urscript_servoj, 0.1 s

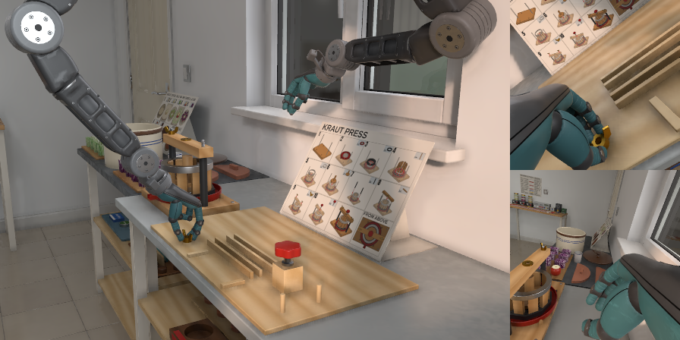R joints 0 41 -39 113 41 -32 17, 399 -67 312, -3 45 -89, 87 45 20, 20, tips 15 29 124, 23 64 125, 6 64 126, -10 40 66. L joints -32 29 -39 82 2 -3 -4, 97 152 27, 1 1 -100, -65 76 1, 13, tips 15 -33 124, 24 -63 125, 6 -60 125, -10 -40 59. Torso joints 761. Base. Camera -1045 -234 466, 96 18 -22, 18 -98 0
servoj([-0.0079, 0.7149, -0.6859, 1.9790, 0.7084, -0.5584, 0.3035]) # right
rq_move(202) # right
set_thumb([0.015, 0.029, 0.124]) # right
set_index([0.023, 0.064, 0.125]) # right
set_middle([0.006, 0.064, 0.126]) # right
set_ring([-0.010, 0.040, 0.066]) # right
servoj([-0.5501, 0.5088, -0.6888, 1.4242, 0.0263, -0.0540, -0.0703]) # left
rq_move(220) # left
set_thumb([0.015, -0.033, 0.124]) # left
set_index([0.024, -0.063, 0.125]) # left
set_middle([0.006, -0.060, 0.125]) # left
set_ring([-0.010, -0.040, 0.059]) # left
set_torso([0.761])
set_base([0.000, 0.000, 0.0000])

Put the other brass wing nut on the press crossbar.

set_index([0.024, 0.063, 0.125]) # right
set_middle([0.006, 0.065, 0.126]) # right
servoj([-0.5695, 0.5218, -0.6787, 1.4644, 0.0253, -0.0735, -0.0699]) # left
rq_move(254) # left
set_thumb([0.015, -0.042, 0.121]) # left
set_index([0.023, -0.057, 0.123]) # left
set_middle([0.007, -0.057, 0.123]) # left
set_ring([-0.010, -0.041, 0.056]) # left
